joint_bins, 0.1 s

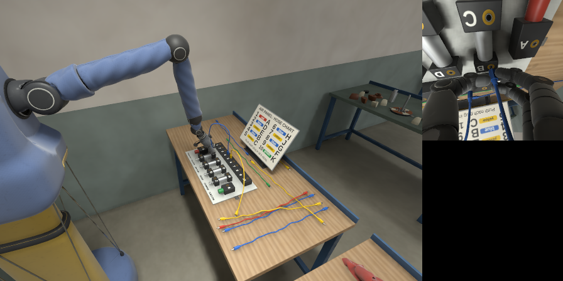R joints -9 107 -69 100 -1 -21 96, 267 -1001 924, 20 -46 -87, 98 2 22, 3, tips 0 -15 159, 15 14 162, -15 8 160. Torso joints 925. Base. Camera -902 -632 1847, 79 -24 -57, -31 -95 -2

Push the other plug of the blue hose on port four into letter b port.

128 128 128 128 128 128 128 0 128 128 128 128 128 128 128 128 128 128 128 128 128
